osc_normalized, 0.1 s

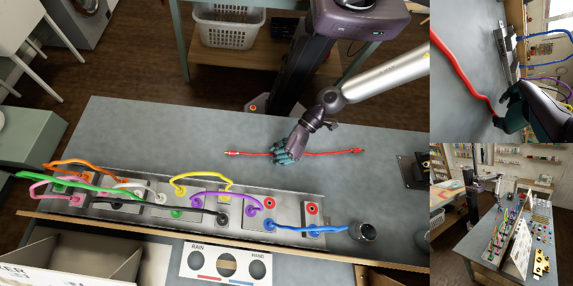R 556 -201 882, 3 -64 -77, 100 4 0, 16, tips 15 25 124, 15 69 125, 7 44 74, -10 40 66, -21 40 59. Base. Camera 822 -372 1506, -41 -5 -91, -13 99 1

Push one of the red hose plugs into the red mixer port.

[-0.041, -0.100, 0.057, -0.018, 0.008, 0.014, 0.66, 0.000, 0.000, 0.000, 0.000, 0.000, 0.000, 0.000, 0.000, 0.000, 0.000, 0.000, 0.000, 0.000, 0.000, 0.000, 0.000, 0.000, 0.000]
